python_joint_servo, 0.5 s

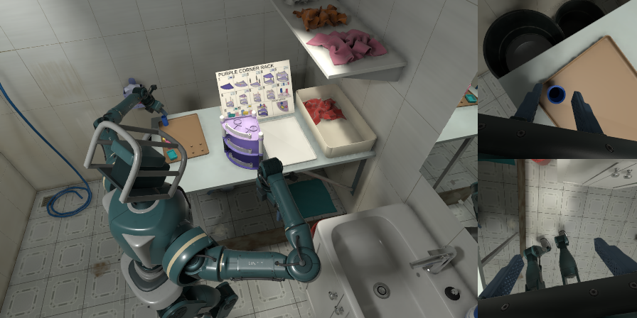R joints 107 52 -84 116 -72 102 -103, 381 -202 227, 0 0 -100, -18 -98 0, 110. L joints 96 83 -103 54 -77 60 -16, 444 719 94, 42 10 -90, 27 -96 2, 46. Torso joints 392. Base. Camera -70 -630 1165, 41 54 -74, 75 -66 -6
right.servo_j([1.860, 0.912, -1.474, 2.031, -1.262, 1.780, -1.805])
right.gripper.move(0.110)
left.servo_j([1.673, 1.456, -1.796, 0.949, -1.351, 1.048, -0.281])
left.gripper.move(0.046)
torso.move(0.392)
base.move(0.000, 0.000, 0.000)

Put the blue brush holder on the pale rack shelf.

right.servo_j([1.859, 0.911, -1.474, 2.030, -1.263, 1.780, -1.806])
left.servo_j([1.624, 1.440, -1.811, 0.946, -1.336, 0.996, -0.275])
